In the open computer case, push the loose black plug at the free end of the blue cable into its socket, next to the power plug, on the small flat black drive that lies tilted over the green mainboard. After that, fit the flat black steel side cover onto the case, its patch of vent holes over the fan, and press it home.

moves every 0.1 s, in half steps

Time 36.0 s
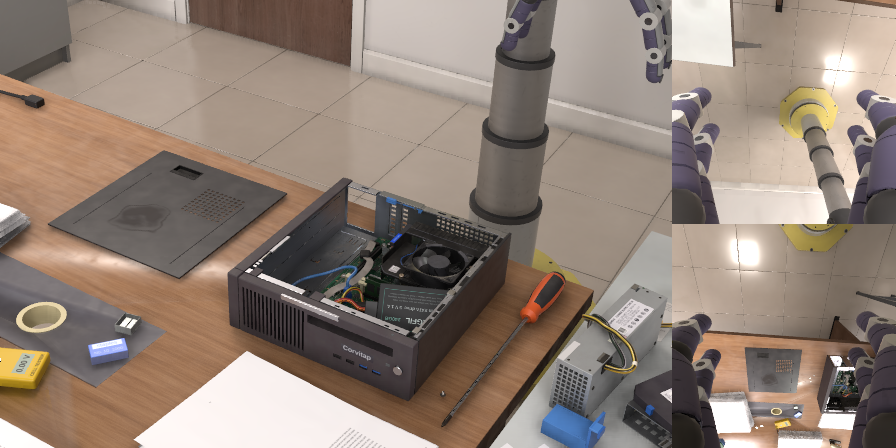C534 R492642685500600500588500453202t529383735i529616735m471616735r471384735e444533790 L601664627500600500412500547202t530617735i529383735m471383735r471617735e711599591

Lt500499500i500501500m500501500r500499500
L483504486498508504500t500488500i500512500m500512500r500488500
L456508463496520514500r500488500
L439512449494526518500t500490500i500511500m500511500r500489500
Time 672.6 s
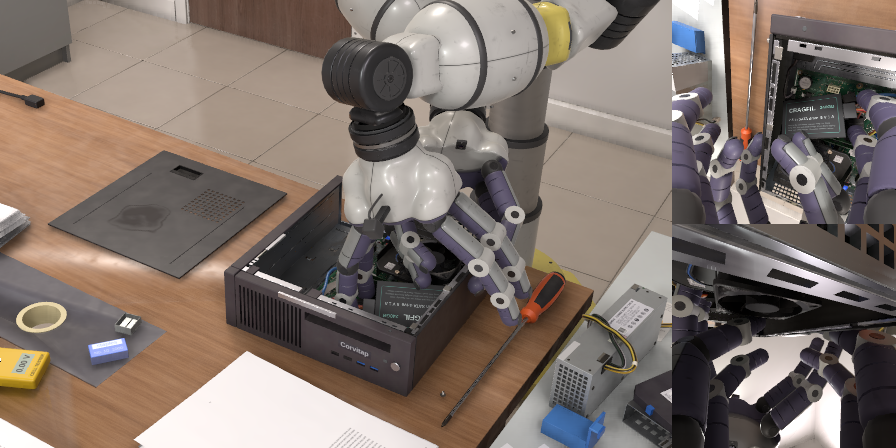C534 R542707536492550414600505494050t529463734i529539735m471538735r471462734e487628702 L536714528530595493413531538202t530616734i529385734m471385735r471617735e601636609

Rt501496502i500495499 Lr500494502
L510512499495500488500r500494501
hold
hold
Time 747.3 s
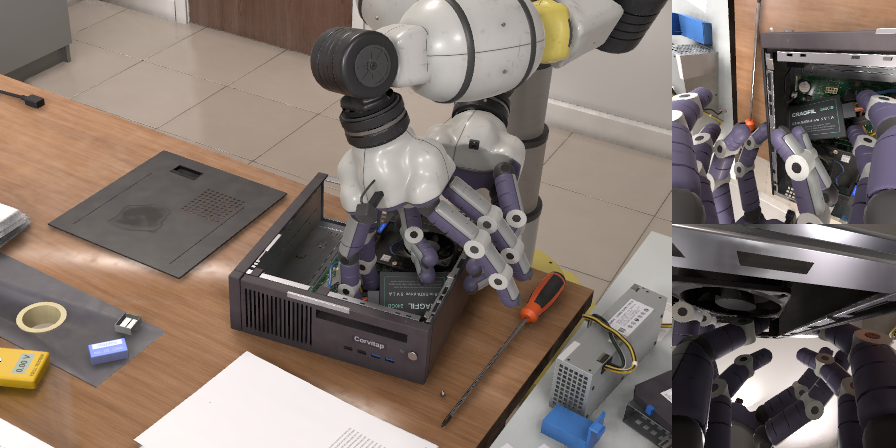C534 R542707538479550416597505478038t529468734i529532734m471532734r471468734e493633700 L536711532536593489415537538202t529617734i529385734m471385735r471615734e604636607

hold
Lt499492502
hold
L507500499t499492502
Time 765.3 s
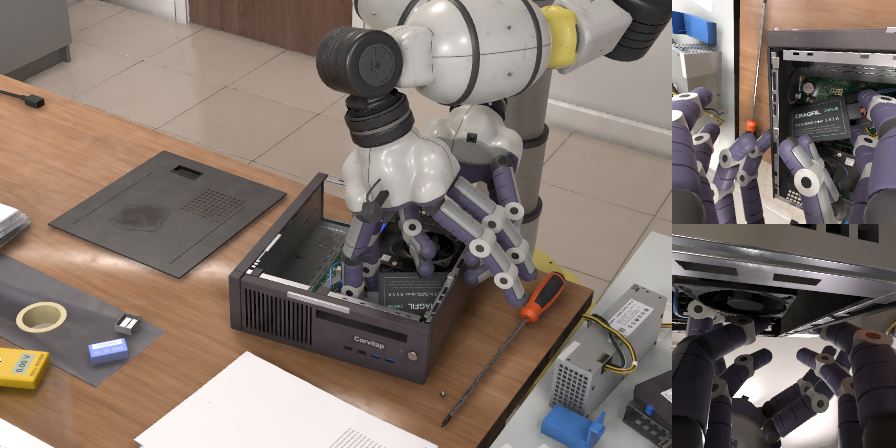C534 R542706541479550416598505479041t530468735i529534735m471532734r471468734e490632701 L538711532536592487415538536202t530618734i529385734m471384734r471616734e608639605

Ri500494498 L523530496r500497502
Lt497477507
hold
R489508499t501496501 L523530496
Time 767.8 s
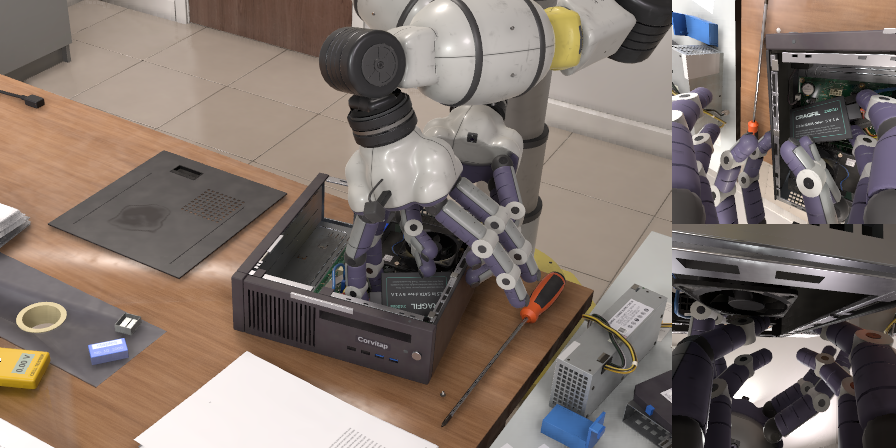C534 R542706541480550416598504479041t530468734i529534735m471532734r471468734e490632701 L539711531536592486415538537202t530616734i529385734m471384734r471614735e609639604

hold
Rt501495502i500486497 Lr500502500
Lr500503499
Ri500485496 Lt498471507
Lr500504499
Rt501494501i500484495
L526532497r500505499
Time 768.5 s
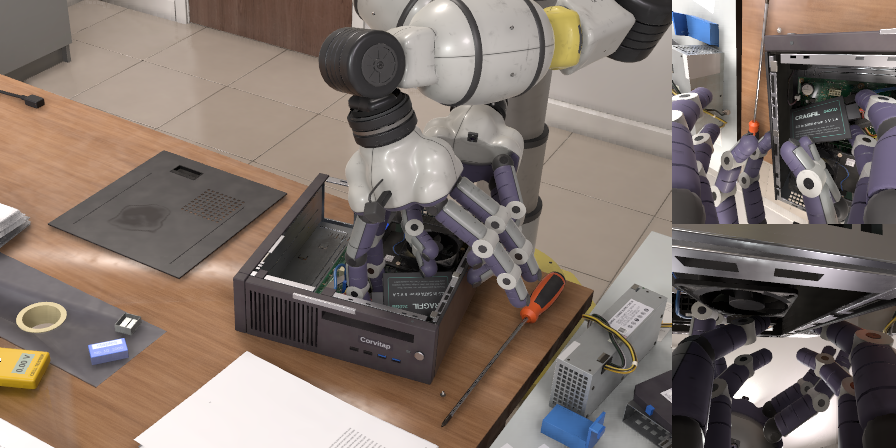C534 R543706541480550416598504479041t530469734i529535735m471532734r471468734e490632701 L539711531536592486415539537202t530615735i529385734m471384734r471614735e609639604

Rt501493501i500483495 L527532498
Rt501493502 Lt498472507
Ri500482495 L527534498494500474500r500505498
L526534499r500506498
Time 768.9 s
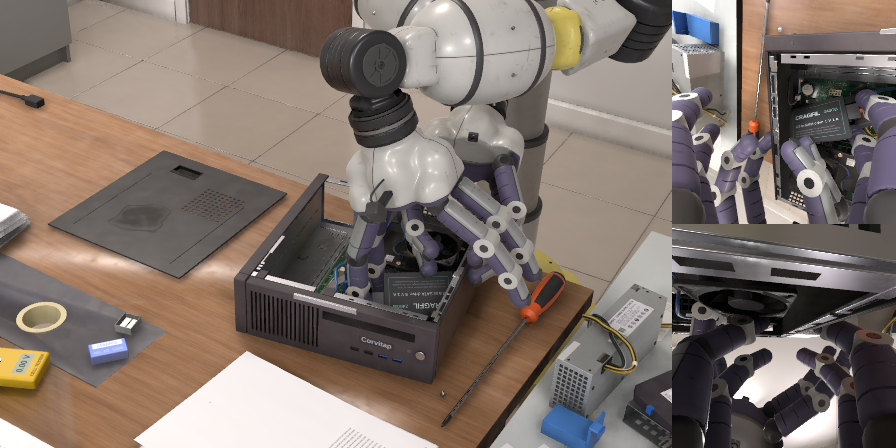C534 R543706541480550416598504479041t530468735i529535735m471532734r471468734e490632701 L539711531536592487415539536202t530615735i529385734m471384734r471614735e609639604

L527534501e461498525
Ri500481495 Le464500525
L528536500t498473507r500507498
L527536501495502473500
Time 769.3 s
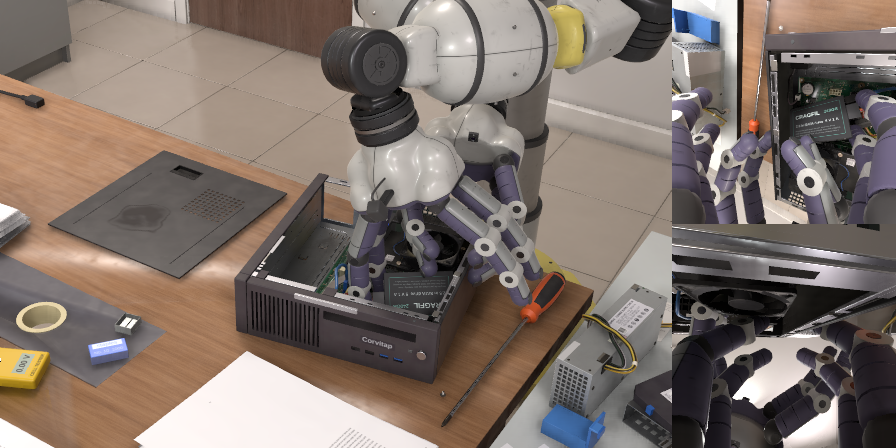C534 R543706541480550416598504479041t530468735i529535735m471532734r471468734e490632701 L540711532536592486415539536202t530615735i529385734m471384734r471615735e610639603

Ri500480495 L527536501t497473507r500506497
Lr500506497
L527538501
Ri500479494
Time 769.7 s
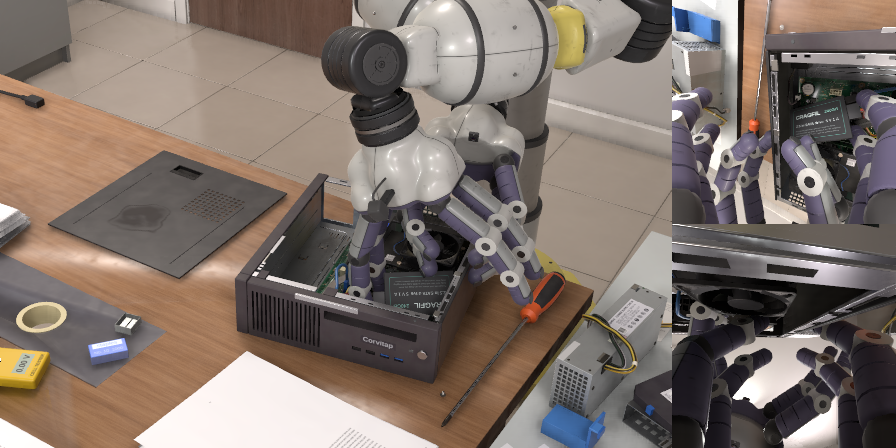C534 R543706541480551416598504479041t530467735i529535735m471532734r471468734e490632701 L540711532536592486415539535202t530616735i529385734m471384734r471615734e611639603

Lr500506498
Ri500478494
hold
R472510495
R469510494i500477494 L527538501494502471500
R466510494
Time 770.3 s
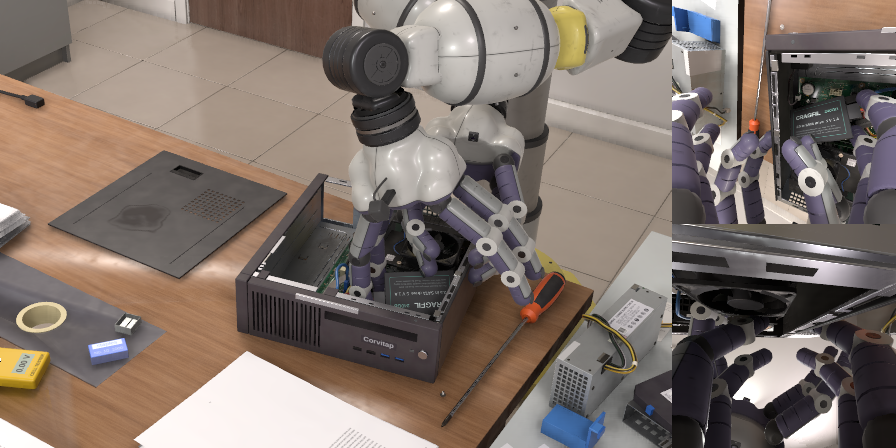C534 R543706541481551416598504480042t530467735i529535735m471532734r471468734e489632701 L540711532536592486415539535202t530616734i529385734m471384734r471615734e611639603

R466510494 L528540500496504470500
R465510495t500495501i500476493 L530540498496504470500r500506499
R464510494i500475493 L531540500494502468500
R464510494 L531542500
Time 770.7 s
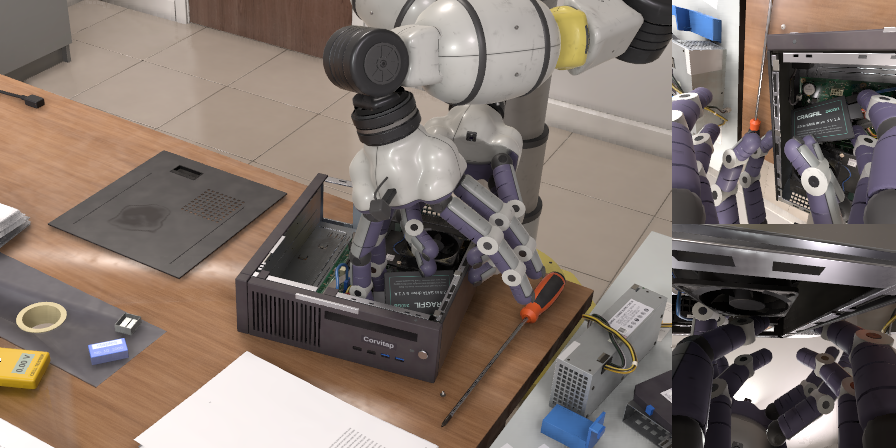C534 R543706542481551416598503480043t529467735i529536735m471532734r471468734e489632702 L541711532537592486415539535202t530617734i529385734m471384734r471617734e611639603

R461510494i500474492 L531544500494504468500r500504499
R461510494t501495501i500473492
R461510494i500472492 L531544500493504467500t496470508r500503499
Ri500471491 L531544500t496469508r500502499
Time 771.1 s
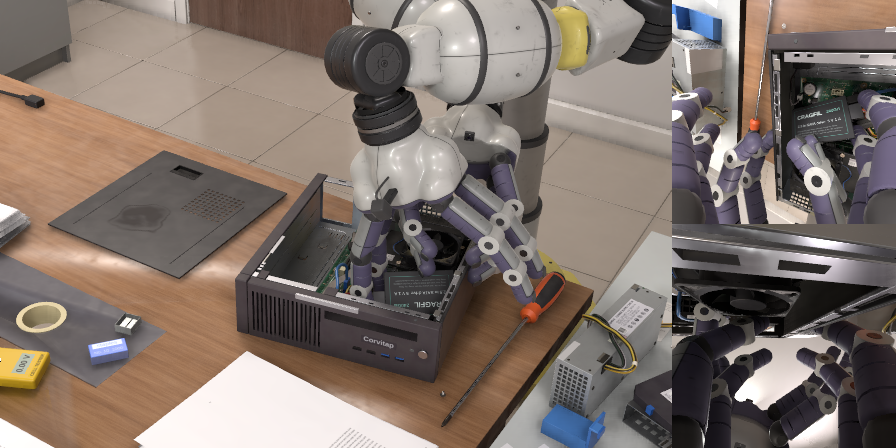C534 R542706542482551416598502480044t529468734i529537735m471532734r471468734e488632702 L541711532536592486415539535202t530618734i529385734m471384734r471618734e612639603

Rt501495501i500470491
Lr500501499
Rt501496501i500469490 Lt496468508
Ri500468490 Lr500501500
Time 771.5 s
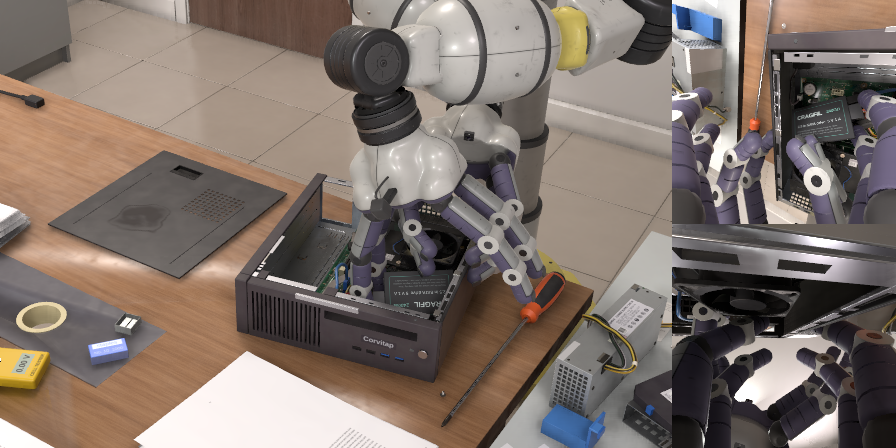C534 R542706542482551416598502480043t529467734i529536735m471532734r471468734e488632702 L541711532536592486415539535202t530618734i529385734m471384734r471618734e612639602

Lt496467508r500500501
Ri500467489 Lr500499500
R465510493 L530542498494504468500t497467508r500498501
Ri500466488 L527538498496504470500
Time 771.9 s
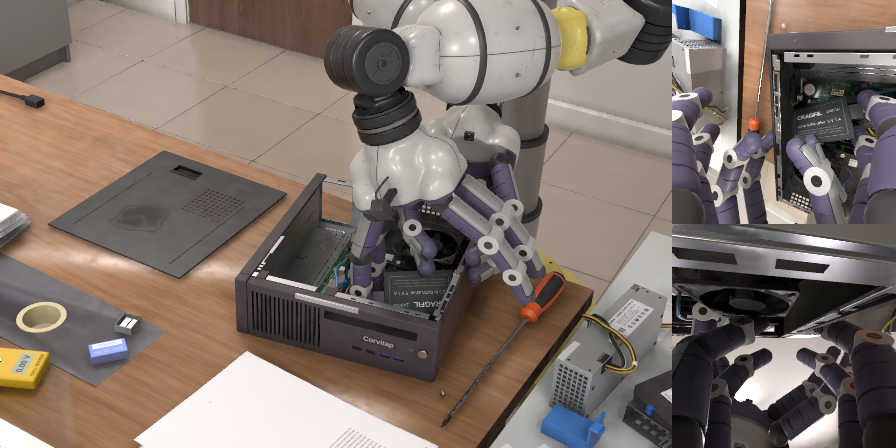C534 R542707542482551416598503480043t529467734i529536735m471532734r471468734e488632702 L541711532536592486415539535202t529617734i529385734m471384734r471617734e612639602

R468508493 L527536498497504471500r500498501
R469508494i500465488 L524534498r500498501
R472508495t501497501 L524530498495504473500t497467507
R472508495t501498501i500465488 L524528498497504474500t497468507r500498501
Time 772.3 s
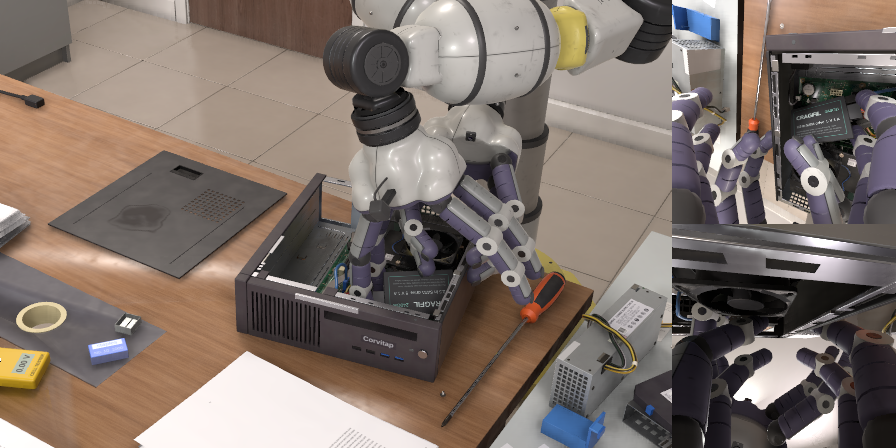C534 R542707542481551416598503480043t529466734i529535735m471532734r471468734e489632702 L540711532536592487415538535202t529615735i529385734m471384734r471616734e612639603

R474508493 L523528496496504477500
R475508495t501499501i500465488 L523524496498504478500
R475508495t501500501 L520522496t497470507
R476508496 L519520497499502480500t497471507
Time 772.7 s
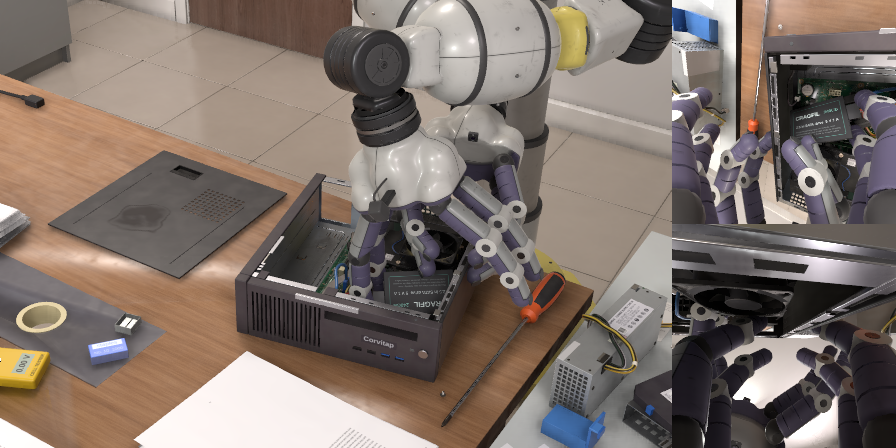C534 R543707542481551416598504479042t530465735i529532734m471532734r471468734e489632701 L540711532536593487415538536202t529614735i529385734m471384734r471615735e611639603

R476506496t501502500e498496501 L519518497497502481500t497472506
R479506497e498496501 L519516497499502483500r500501499
R479506497t501503499 L517512496500504484500t498474506
R479506497t501504499 L516510497498504486500t498475505
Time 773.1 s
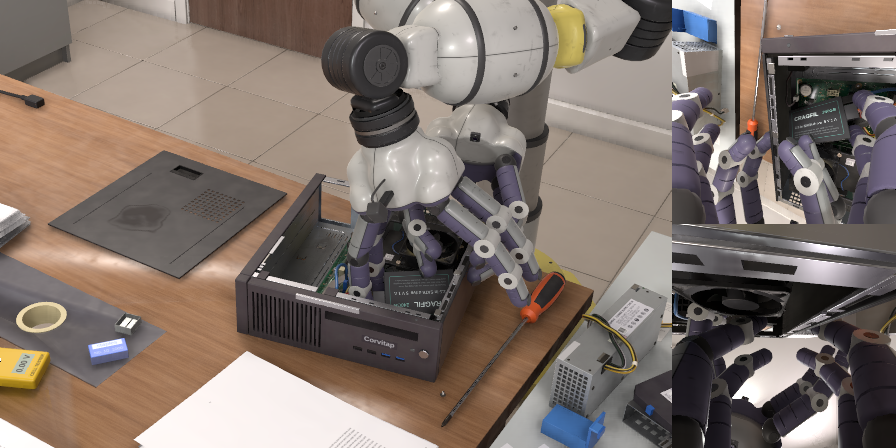C534 R544707541480551416598504479041t530464736i529531734m471532734r471468734e490632701 L539711532535593488415538537201t529611736i529385734m471384734r471614735e610638603

R482506497i500469489 L516508497500502487500t498477505
R482504497t501505498 L513508497501502489500t498478505
R480504498 L513506497499502490500t498479505
R483504498t501505498i500473490 L512504498499502493500t499481505
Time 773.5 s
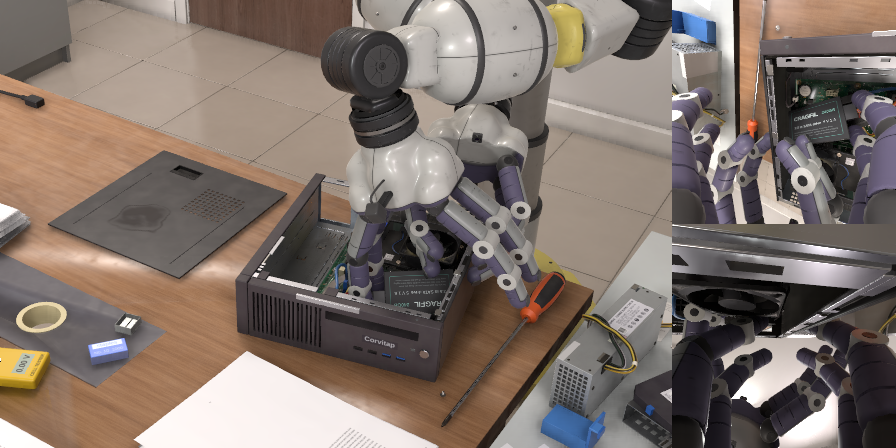C534 R544707541480550416598504479035t530467735i529528734m471532734r471468734e491632701 L539711532535593488415537537200t528611736i529385734m471384734r471615734e610638603

R484504500t500504499i500474490 L510502497t499482504
Ri500476491 L510502497502500493500t499483504
Ri500478492 Lt499492502
R483502498i500480492 L506504501499502493500t500494501
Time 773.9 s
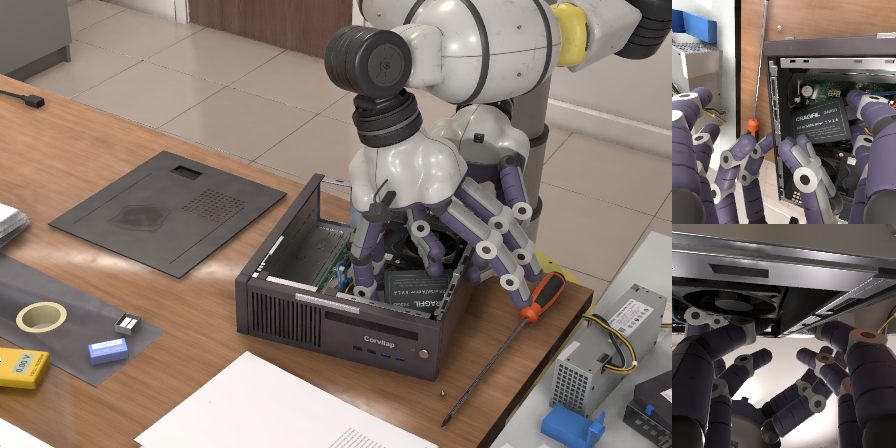C534 R545707541480550416598504479031t530469734i529526733m471532734r471468734e491632701 L540711531535593489414536537193t528604738i529385734m471384734r471615734e610637603

Ri500481493 Lt500496501
Ri500483494 Lt500498500
Rt500501500i500484494 Lt499500500
R484502500i500486495 Lt499502499
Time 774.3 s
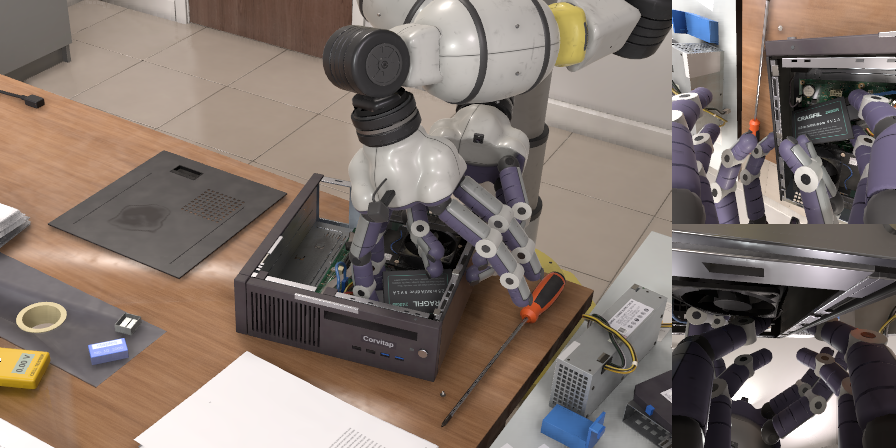C534 R544707541480550416598504479030t530469734i529525733m471532734r471468734e491632701 L540711531536593488415537537196t529606737i529385734m471384734r471615734e610637603

R484502500t501500500i500487495 L503506500t500503499
Ri500488496 Lt500504499r500499501
Ri500490496 Lt500504499
Rt500499500i500491497 Lt500505499
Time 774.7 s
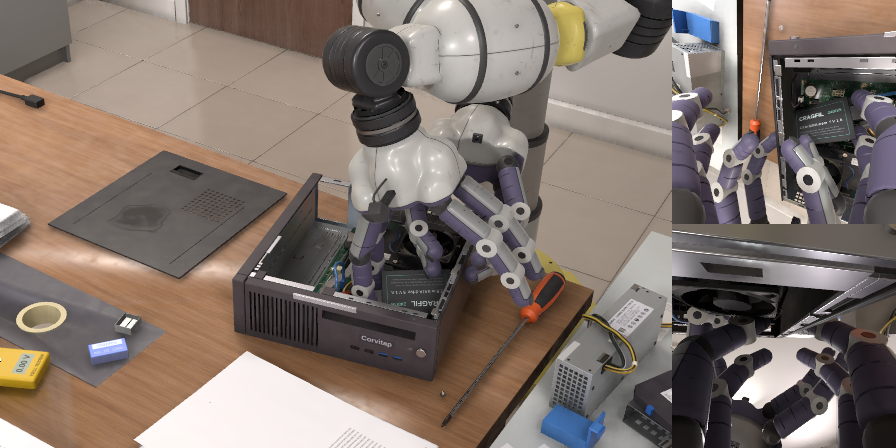C534 R544707541479550416598505479031t530469734i529525732m471532734r471468734e491632701 L540710531536593488415538537199t529610736i529385734m471384734r471619733e610637604

Ri500493497 Lt500506498r500496502
Ri500494498 Lt500506498r500495502
Ri500495499 Lt499507498r500494503
Rt500499501i500496500 Lt499507498r500493503
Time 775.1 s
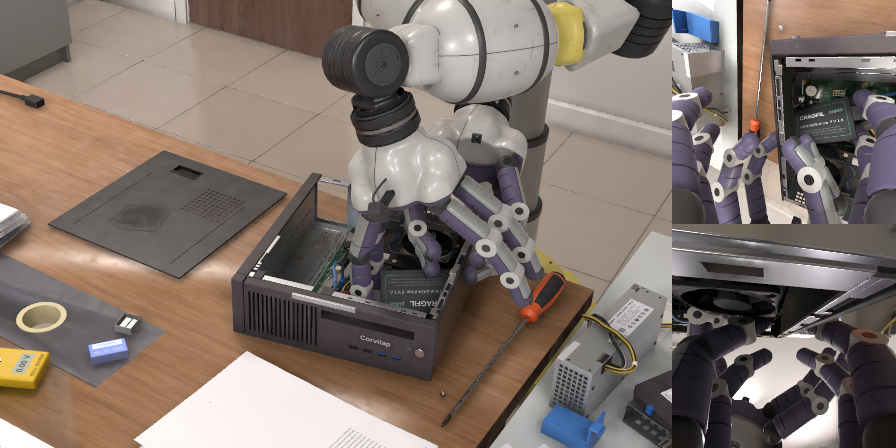C534 R544707541479550416598505479031t530469734i529526733m471532734r471468734e491632701 L540710531536593488415538537202t530612736i529385734m471384734r471620733e610637604

Rt500498501i500498500 Lr500492503
Ri500498500 Lt499507497r500490503
Ri500499500 Lt499507497
Ri500500501 Lt499508497r500490503
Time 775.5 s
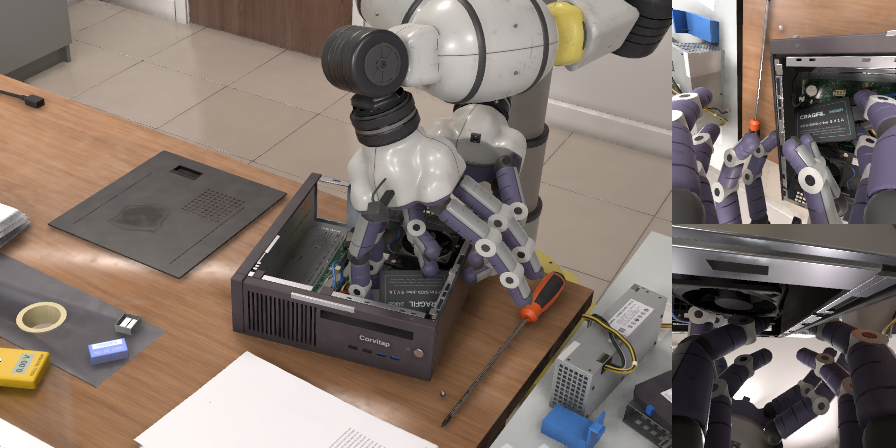C534 R543707541479550416598505479034t530469735i529528734m471532734r471468734e491632701 L540710531536593488415538537202t530613735i529385734m471384734r471618733e609637604

Rt500498500i500501500 Lr500490504
R494504499i500501500 Lr500489504
Rt500497500i500501499
Ri500502500 Lt499508497r500488504
Lr500488505
Rt500498501i500502501 Lr500487505
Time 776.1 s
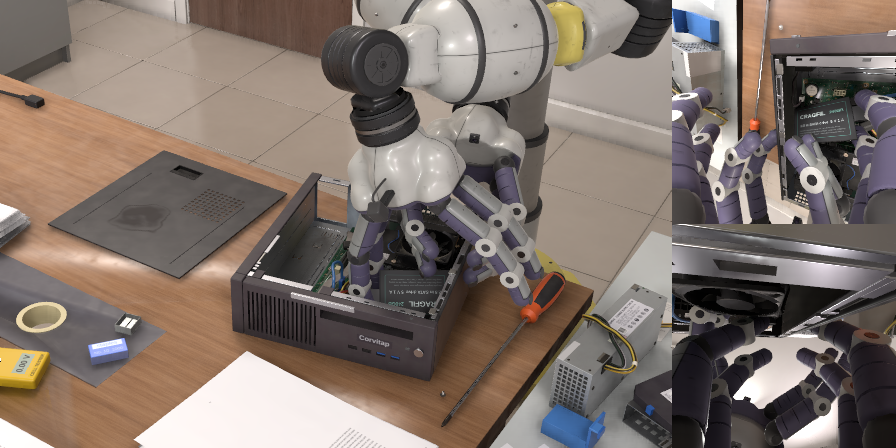C534 R543707541479550416598505478037t529468734i529531734m471532734r471468734e491632701 L540710532536593488415538537202t530614735i529385734m471384734r471618733e609637604

hold
Lr500486505
Ri500501500 Lr500485505
hold
Lr500485505
Lt499508497
Lr500485506
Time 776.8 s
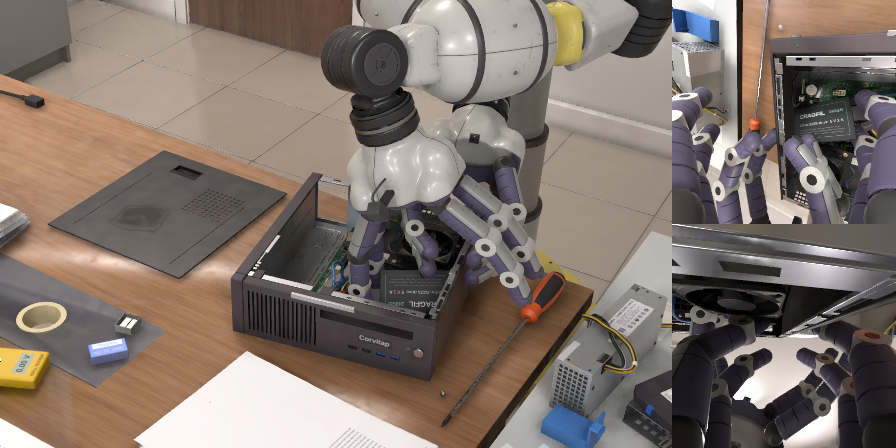C534 R543707541479550416598505478039t529468734i529532735m471532734r471468734e491632701 L540710532536592488415538537202t530614735i529385734m471384734r471617734e609637604

Lt499509498
Lr500484506
Rt501498501 L503506497500502497500
L503506497
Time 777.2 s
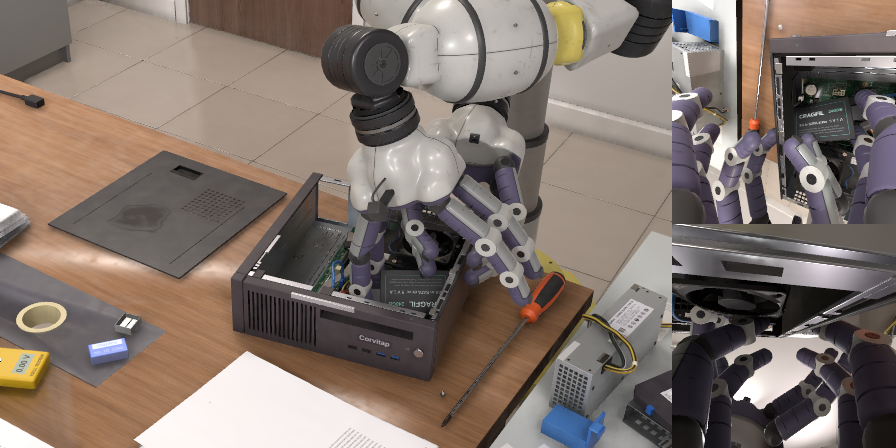C534 R543707541479550416598505478039t529468735i529532735m471532734r471468734e491632701 L540710532536593489415538537202t529615736i529385734m471384734r471616734e609637604

L505504496t499509496r500484505
L505504496500502497500
L503502495
Rt501497500 L502500496
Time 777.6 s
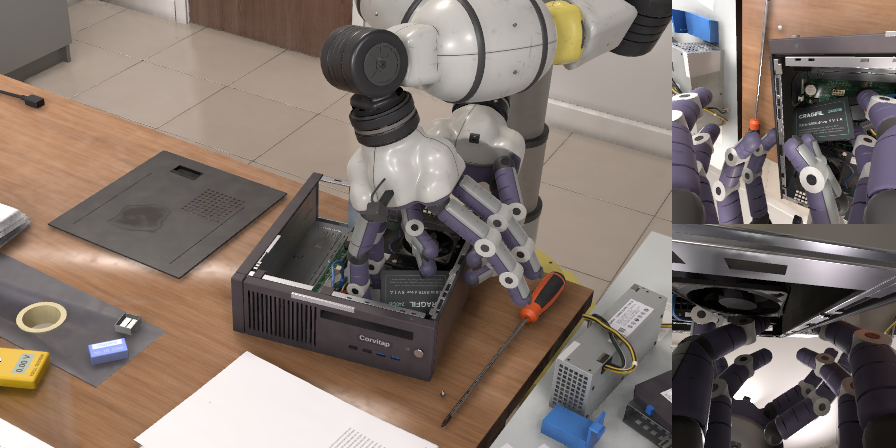C534 R542707541479550416598505479038t529469735i529532735m471532734r471468734e491632701 L539710531536593489415538537202t529618734i529385734m471384734r471615735e609636604

L499498496
Rt501496500 L498496494500502500500t499504498
L496494495
L496492495t500503498
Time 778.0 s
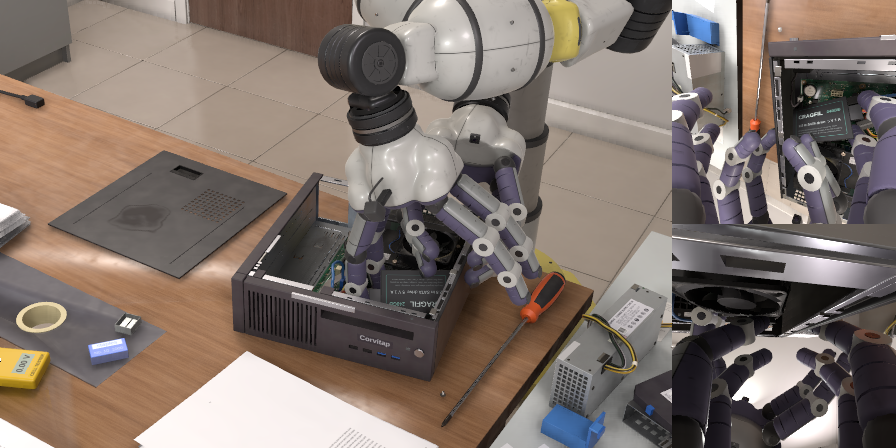C534 R543707541479550416598506479039t530468734i529532735m471532734r471468734e491632701 L539710531536592489415538537202t529618734i529385734m471384734r471613736e607635605

Rt500497501 L495492497
R498504501 L495492497t500503499r500489503
L493492498
L492492496r500493502
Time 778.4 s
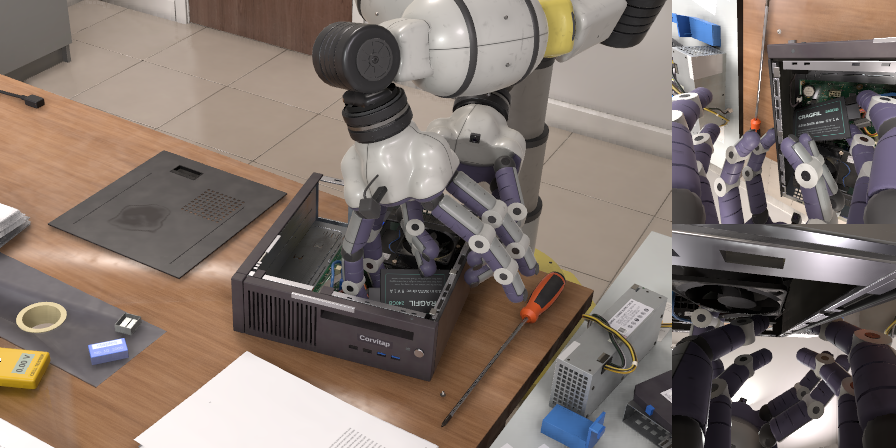C534 R543706541479550416598506479039t529467734i529532735m471532734r471468734e491632701 L538708531537592488416539538202t529617734i529385734m471384734r471609737e605634606

Rt501497501 L490494498500500503500t500503499
L492494499r500496501
Rt501498501 L493494498t500501500r500498501
R498504501 L494494499498500501500t500500501r500499500
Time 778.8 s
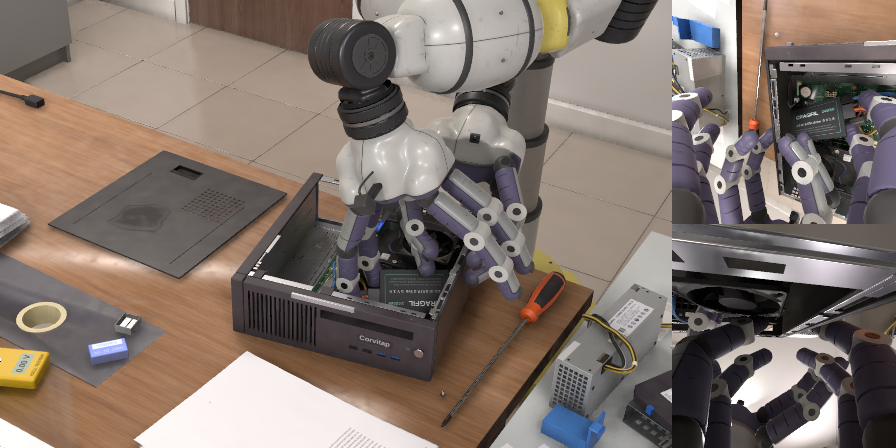C534 R542707541478550416597506478040t530466735i529532735m471532734r471468734e491632701 L536707531536592488416538538202t529619733i529385734m471384734r471609737e603633607

Rt501499501 L497496500t500498501r500501500
Lt500497501r500501500
L502502499501498502500r500501499
Lt500498500r500501499
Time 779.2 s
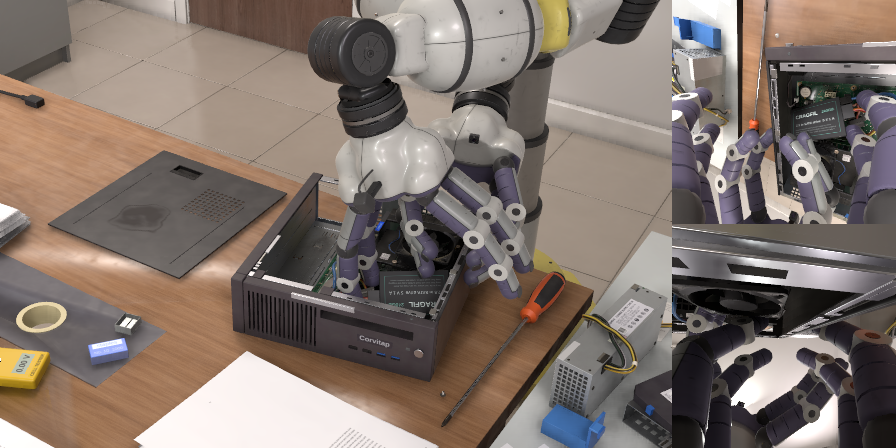C534 R542707541479550416597505478040t530467735i529533735m471532734r471468734e491632701 L536707531536592487415538537202t529616734i529385734m471384734r471612735e603633607

Rt500500501
R500500500 Lr500501500
R503492500t499500500 Lr500502500
R507480502t500500499
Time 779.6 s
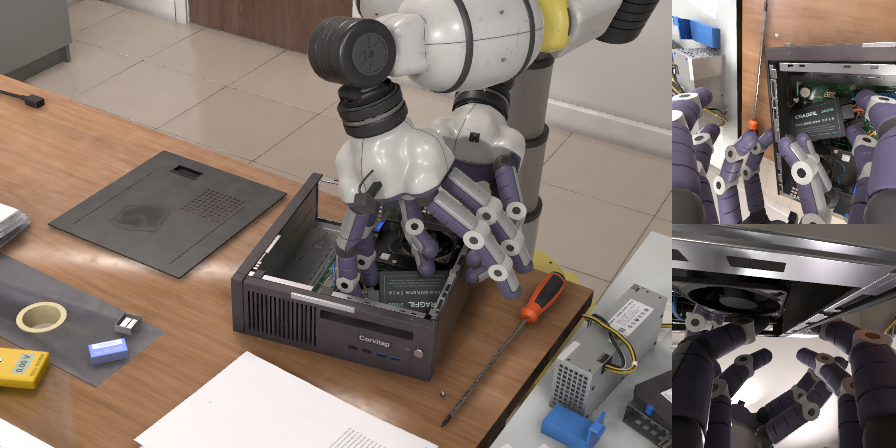C534 R542706541479550416597505478040t530467736i529533735m471532734r471468734e491632701 L536707531536592487415538537202t529615734i529385734m471384734r471614735e603633607

R513470513t500501499 L497494500
R516466523e487470503 L493488498498502501500
R513462534 L492482499
R509462542502500499500 L493478498
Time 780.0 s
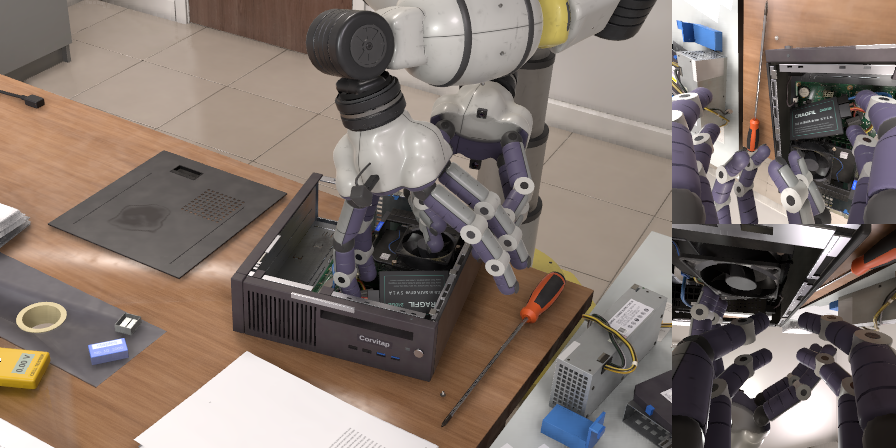C534 R545698548479550416598505479040t530467735i529533735m471532734r471468734e487626702 L534704530535593487415538537202t529615734i529385734m471384734r471615735e603632607

R498466551504502499500 L496470498498500501500
R481468555506502498500 L500462500498500504500
R465472561509502495500e438464528 L509458498498502507500
R445474562510504494500e430462535 L513456497499502511500t500496500i500504500m500504500r500497499
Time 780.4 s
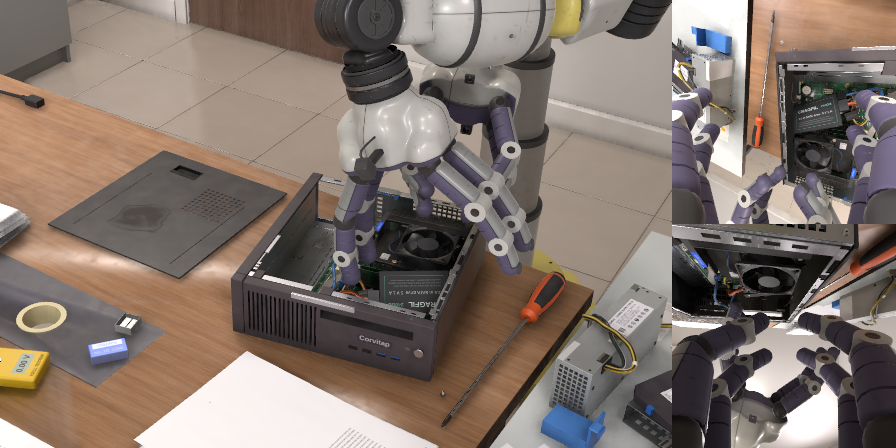C534 R540692561479554418597503477039t530468735i529533735m471532734r471468734e476620706 L535696530531594484414535538202t529615734i529385735m471384734r471615735e608630604

R432478562513504494500 L525460492500500513500t500495500i500505500m500505500r500496499
R425478560513504494500 L538462486501500517500t500495500i500505500m500505500r500496500
R415484560515504493500m500501500e427464550 L555474478502500522500t500497500i500505500m500505500r500495500e614510449
R413488555515506493500t500497500i500503500m500504500r500496501 L567484471502498524500t500498500i500505500m500505500r500495500e627506449
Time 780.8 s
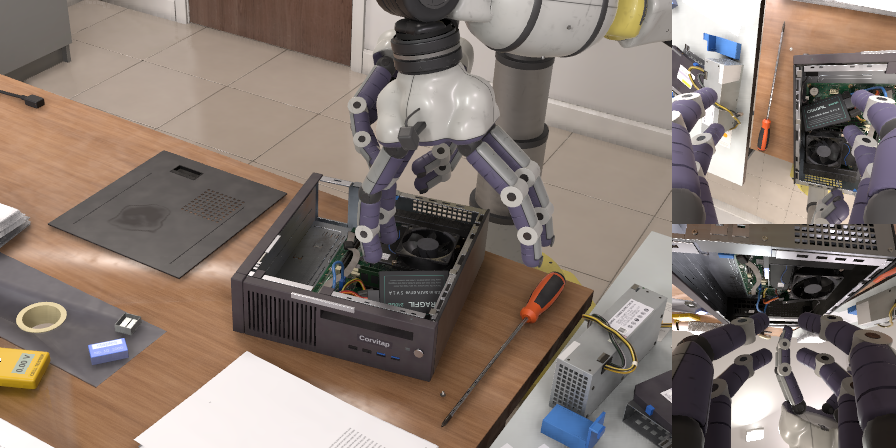C534 R523688574480561424597501475040t530467735i529533735m471532734r471468734e459613717 L543689526518597481411524538190t529608734i529393735m471392735r471608735e628631594

R412486545516506494500t500485500i500515500m500516500r500484501 L572490468505496525500t500497500i500504500m500504500r500495500
R409484537516508494500t500474500i500526500m500527500r500473500 L577492467506498526500t500497500i500504500m500504500r500495500
R402484530516510494500t500467500i500534500m500534500r500466500 L580494465505498527500t500497500i500504500m500504500r500495500
R401488522515510496500t500465500i500537500m500536500r500463500e461474540 L581498466505496527500t500497500i500504500m500504500r500495500
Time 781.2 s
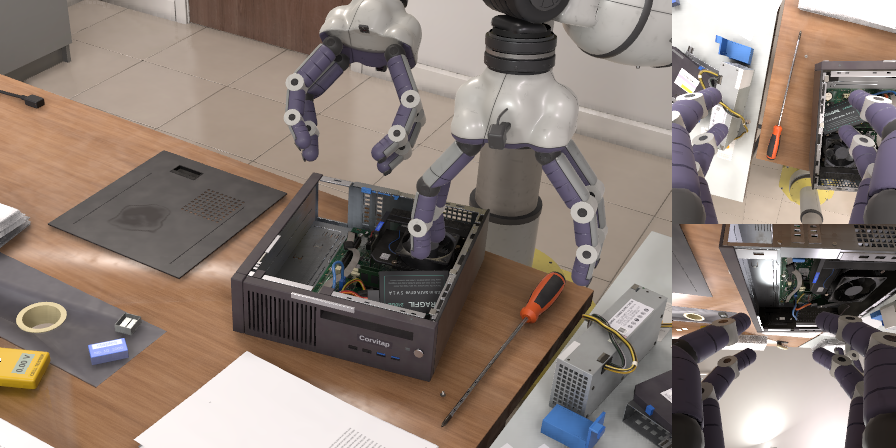C534 R503686583479570431595499470104t530435735i529564735m471564735r471436735e446608728 L558687519499598482407506536180t529604735i529399735m471398735r471601735e657635586

R399488516513510497500t500464500i500538500m500537500r500463500e469478534 L553498476503498519500t500496500i500504500m500504500r500495500
R397488513513510497500t500474499i500528499m500528499r500472499e473482530 L522500489t500496500i500504500m500504500r500495500
R392490512512512495500i500515499e476486528 Lt500497500i500504500m500504500r500495500
R391488510512512495500e478488526 Lt500497500i500504500m500504500r500495500
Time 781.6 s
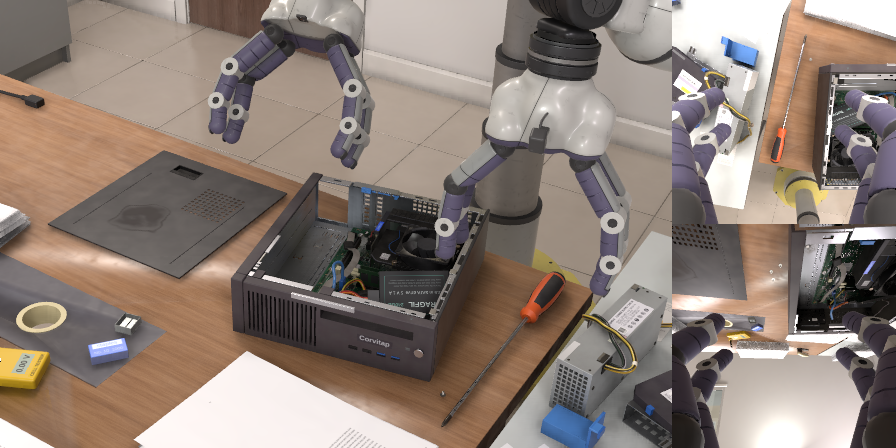C534 R480684586477576439593499463168t530403734i529597735m471597734r471403735e439605736 L563687517493598483407500536170t529599735i529404735m471403735r471595735e668638586

R400490511512510495500e481490524 L500500500502498499500t500496500i500504500m500504500r500495500
R397494511510510497500e482492523 Lt500496500i500504500m500504500r500495500
R397500508509510498500 Lt500496500i500504500m500504500r500495500
R393502503507510499500 Lt500496500i500504500m500504500r500495500
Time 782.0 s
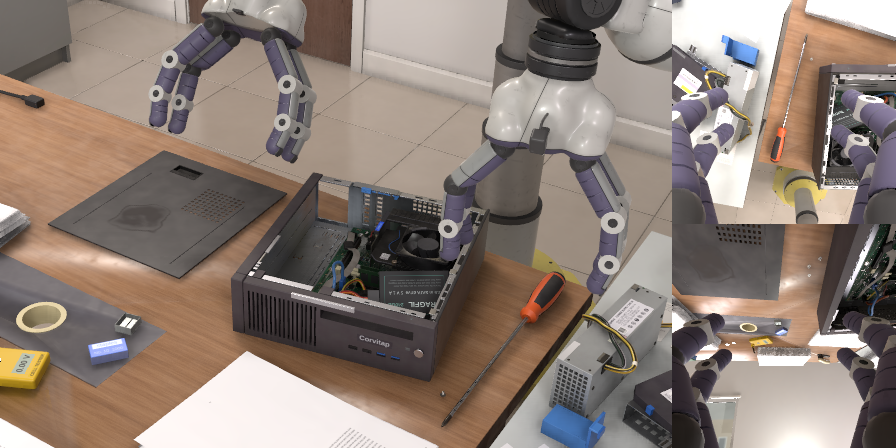C534 R458683588475581447590499457169t530403734i529597735m471598734r471403734e435604741 L563687517494598483406500535160t529594735i529408735m471408735r471589735e668637586

R396506501506508498500 L500500500t500496500i500504500m500504500r500495500
R398512499504508499500e491508511 Lt500496500i500504500m500504500r500495500
R398514499503508500500e492506509 Lt500496500i500505500m500504500r500495500
R397512498503508500500 Lt500496500i500505500m500505500r500495500
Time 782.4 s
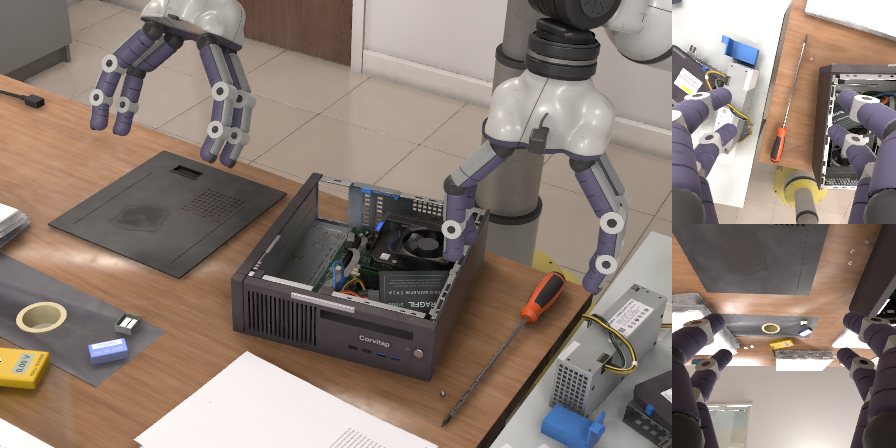C534 R435685588475584452588499453169t530403734i529597735m471598734r471403734e433606744 L563687517494598483406500535149t529589735i529414735m471412735r471583734e668637586

R395514499503508500500 Lt500496500i500505500m500505500r500495500
R397514498503506500500 Lt500496500i500505500m500505500r500495500
R432510500501504502500 Lt500496500i500505500m500505500r500495500
R474504501500504503500 Lt500496500i500505500m500505500r500495500
